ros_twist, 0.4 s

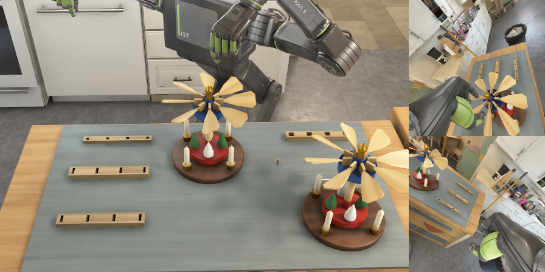R 358 -269 311, 0 0 -100, 86 50 0, 4, tips 16 33 124, 16 61 125, 6 43 74, -10 40 66, -21 39 59. L 361 270 340, -1 0 -100, -94 33 1, 20, tips 15 -22 124, 15 -71 125, 7 -44 74, -10 -40 67, -21 -39 60. Base. Camera 1279 814 1008, -63 -41 -66, -55 83 0

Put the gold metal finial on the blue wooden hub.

finished: true
